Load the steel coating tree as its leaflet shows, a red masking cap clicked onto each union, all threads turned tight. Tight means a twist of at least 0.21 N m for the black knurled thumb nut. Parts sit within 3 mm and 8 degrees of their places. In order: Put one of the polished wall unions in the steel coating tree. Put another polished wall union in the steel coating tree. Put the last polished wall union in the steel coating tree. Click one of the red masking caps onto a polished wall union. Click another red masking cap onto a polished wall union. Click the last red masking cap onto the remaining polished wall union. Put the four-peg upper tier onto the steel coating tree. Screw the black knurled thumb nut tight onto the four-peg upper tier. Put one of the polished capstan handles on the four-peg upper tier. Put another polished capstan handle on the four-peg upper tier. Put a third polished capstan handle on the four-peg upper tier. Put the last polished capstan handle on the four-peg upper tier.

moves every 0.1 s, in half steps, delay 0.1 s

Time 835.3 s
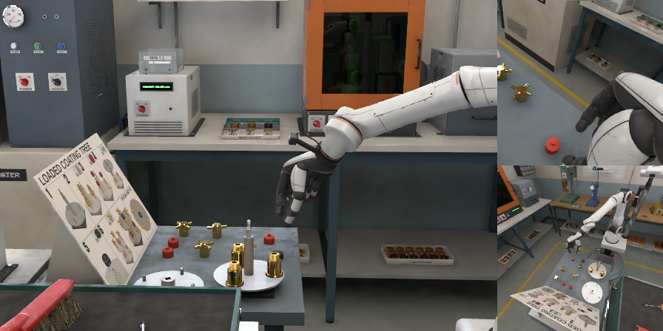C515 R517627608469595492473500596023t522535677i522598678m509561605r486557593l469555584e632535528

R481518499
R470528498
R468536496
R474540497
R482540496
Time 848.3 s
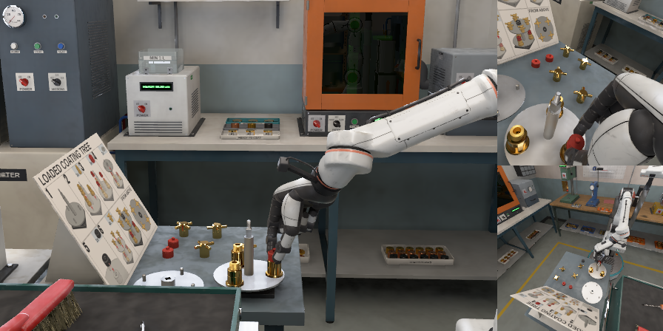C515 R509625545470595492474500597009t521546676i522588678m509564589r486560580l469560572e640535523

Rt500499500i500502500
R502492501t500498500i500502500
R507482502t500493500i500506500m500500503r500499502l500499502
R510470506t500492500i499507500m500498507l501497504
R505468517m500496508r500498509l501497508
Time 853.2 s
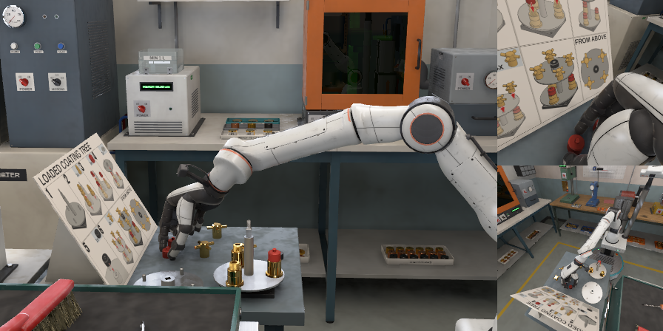C515 R447640587467593481450500587016t521539676i522593678m509562605r486557593l469555585e584557542

Rt500506500i500495500
Ri500495500
Rt500503499i500496499
Rt500509497i501490497m500500497r500501497l501501497
Rt501516495i503484494m500499495r500500496l501501496
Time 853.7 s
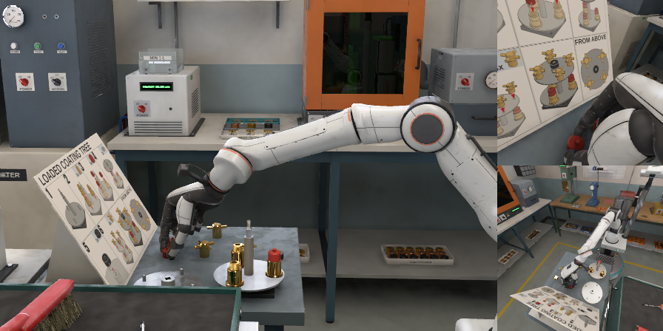C515 R447640587467592481450500587010t522543677i522588679m509562605r486557593l469555585e584557542

Rt502519494i503482494r500500496
R502488499t502520494i503482494m500500495r500500496l501501496
R502468499500498500500m500500495r500500496
R508450498500496500500r500501496l501501497
R515446494500492500500t502519495m500500496r499501496l500501497
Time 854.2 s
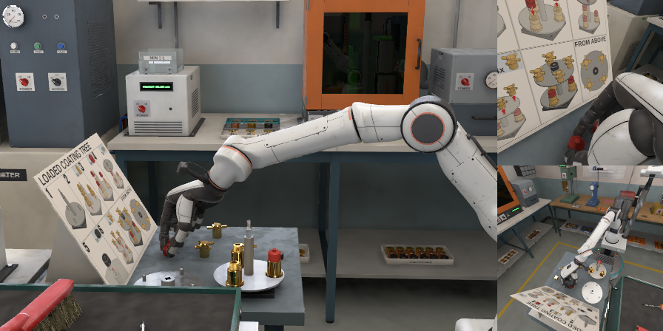C515 R447637587467592481450500587008t522544676i522586678m509562598r486557587l470557579e584556542

R530448481500486500500m500500496r499501496l500501497
R549452468500480500500
R567456457500476500500m500501496r500501497l500501497
R578466450499472498500
R581472447498470499500
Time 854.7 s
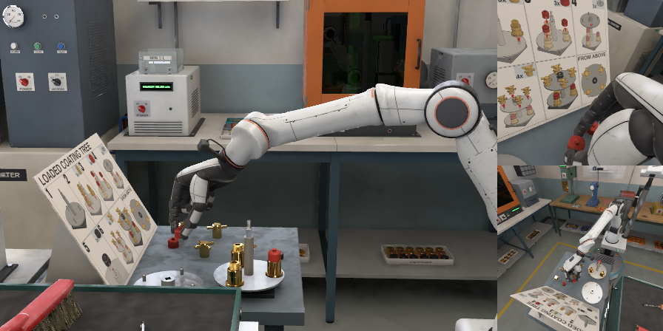C515 R457624580470593477438499579008t522544677i522586678m509562592r486558582l469559574e596547539

R584474444498470499500m500502498r499502498
R584476444498470499500
R583478446498470499500
R572482453498476499500
R560486461497482497500
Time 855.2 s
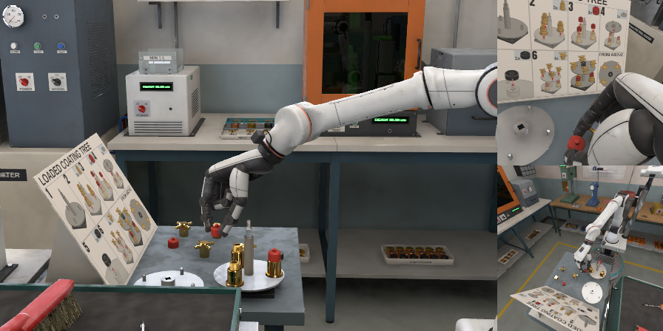C515 R479618565476593471420498559009t522544677i522586678m510564589r485560580l469559573e618538532

R544498471497488497500
R527514484
R512520492499496498500
R503510497499498498500
hold
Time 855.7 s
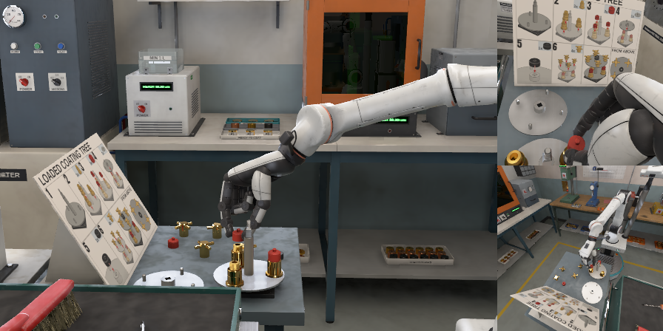C515 R489619559480593469414499552009t522544677i522586678m510564589r485560580l469559573e626536529

hold
hold
hold
R500508500
R500518500
R500524500
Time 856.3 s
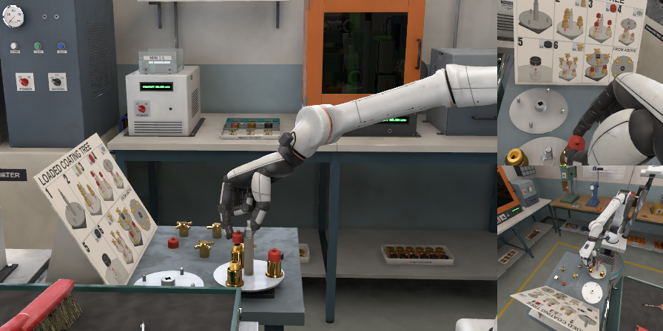C515 R489620559480593468414500552009t522544677i522586678m510564589r485560580l469559573e625536529

R500522500
R502514499
hold
hold
hold
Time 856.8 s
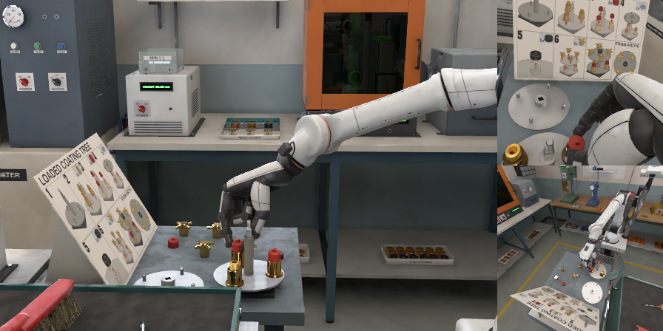C515 R489624559480593468414500552009t522544677i522586678m510564589r485560580l469559573e624536530

Rt501510498i501491498
R502498499t499500500i500499500
R502496499t500499500i500501500
Rt500498500i500501500
R502496499i500501499
R500492500t500498500i500502500
R499484502t500494500i499508500m500497504r500500504l500499502
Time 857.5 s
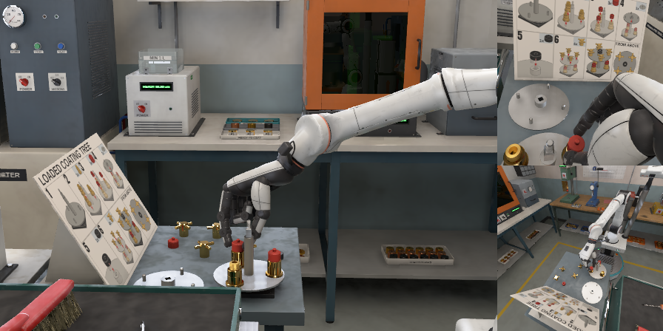C515 R489624559481593468414500552013t522542677i522589678m510564589r485560580l469559573e624536530

R497478505m500499505r500498505l501496505
R488476509m499498511r501496506l501497507
R477476515m499501507r500498508l501499504
R473486516m500500504l501500502
R477494515m500500503r500501505l500500502
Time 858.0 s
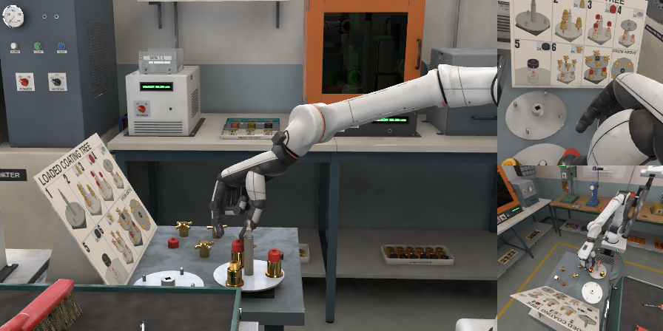C515 R485618561481593468414500552022t521536677i521598678m509562599r486557589l469556579e622537531

R488506508m500500503r500500503l500500502
R499512502m500500503r500500503l500500502
R502522499m500500503l501500502
R502532499t499501500m500500503l501500502
R502532499m500500503l501500502
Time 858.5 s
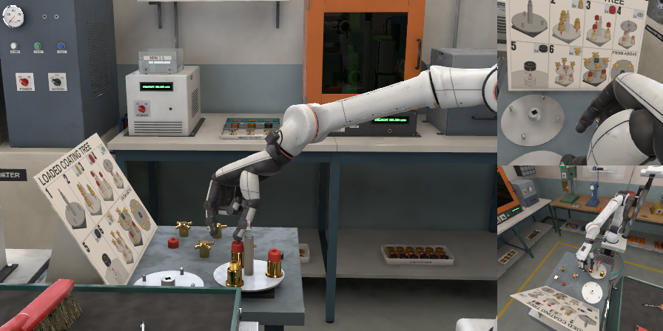C515 R483619563480593468414500551023t523535677i521598678m509562603r486557594l470556583e618538532

R501528498t496501500
R499512496t495501500
R499498496t494501500
R503492495t494501500
R511490493
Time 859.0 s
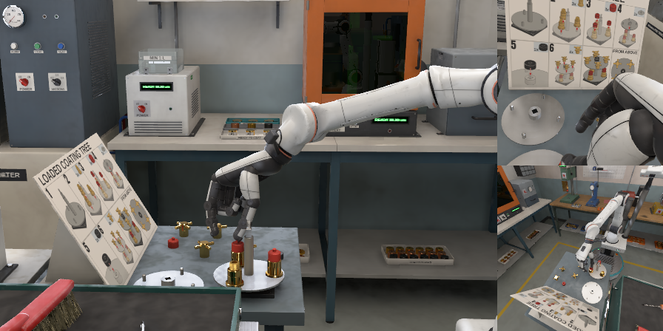C515 R483619562482593467414501551022t522536677i521597678m509561605r486557594l470556584e618538532

R522494488t497500500
R528500482t501499500
R529512484t503499500
R522522488
R513526494
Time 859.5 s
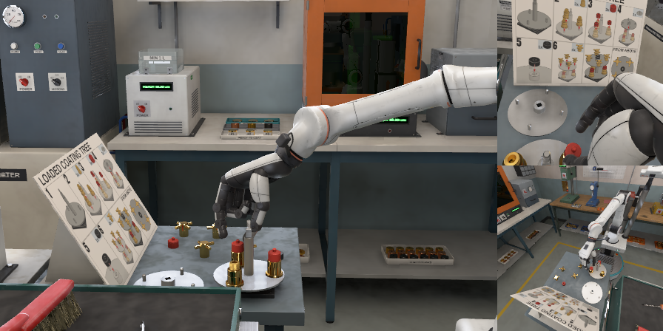C515 R488620559480593468414499552022t520536676i521597678m509562605r486557594l470556584e624536530

R505524496
R502516499
hold
hold
hold
Rt500505500i500494500
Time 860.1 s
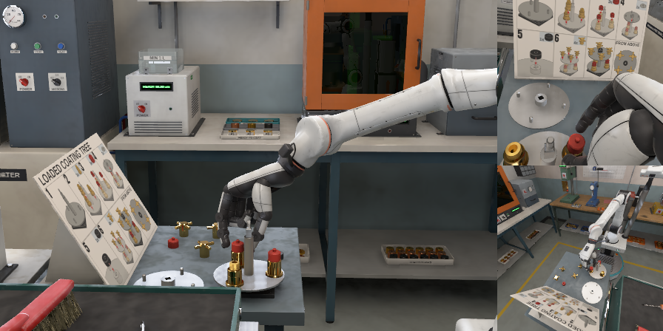C515 R489625558481593468414500552022t521536676i521597678m509562605r486557594l470556584e624536530

hold
Ri500494500
Rt500504500i500494500
Ri501494500
Rt500504500i500498499
